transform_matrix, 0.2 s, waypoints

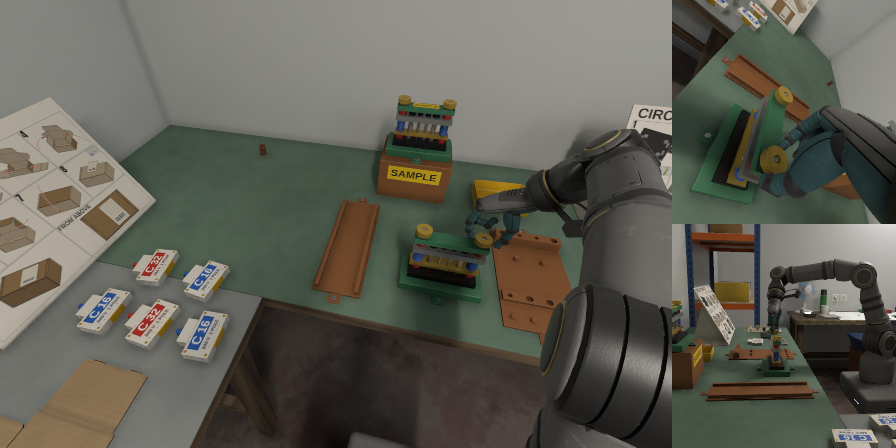R 469 12 934, 0 -1 -100, 35 94 -1, 21, tips 13 16 105, 12 62 106, 6 37 62. Base. Camera 20 178 1345, 71 17 -69, 23 -97 0
matrix: -0.936 0.351 -0.004 0.469 0.351 0.936 -0.013 0.012 -0.001 -0.013 -1.000 0.934; gripper: 0.021; thumb: 0.013 0.016 0.105; index: 0.012 0.062 0.106; middle: 0.006 0.037 0.062
base: 0.000 0.000 0.000

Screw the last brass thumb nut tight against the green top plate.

matrix: -0.982 -0.190 -0.002 0.469 -0.190 0.982 -0.003 0.013 0.003 -0.002 -1.000 0.933; thumb: 0.012 0.016 0.104; index: 0.012 0.061 0.105
